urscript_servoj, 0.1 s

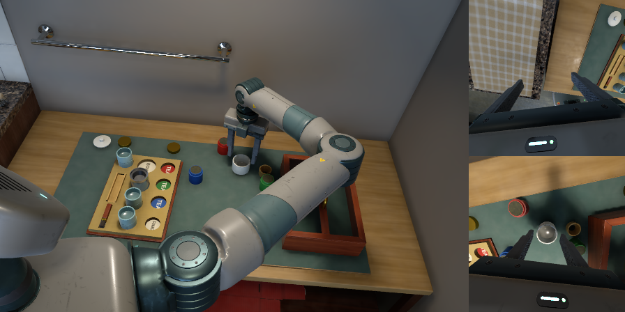R joints 84 66 -91 90 -93 84 -119, 593 -515 79, 0 0 -100, -61 -79 0, 71. L joints 99 42 -83 90 -83 103 -131, 648 274 280, 0 0 -100, 0 -100 0, 128. Torso joints 685. Base. Camera -227 -185 1015, 64 -24 -73, -27 -96 8
servoj([1.4646, 1.1602, -1.5823, 1.5741, -1.6162, 1.4623, -2.0692]) # right
rq_move(114) # right
servoj([1.7339, 0.7301, -1.4457, 1.5692, -1.4488, 1.8031, -2.2806]) # left
rq_move(0) # left
set_torso([0.685])
set_base([0.000, 0.000, 0.0000])

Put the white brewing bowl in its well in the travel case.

servoj([1.4300, 1.1535, -1.5908, 1.5655, -1.6298, 1.4228, -2.0689]) # right
set_base([0.000, 0.000, 0.0002])
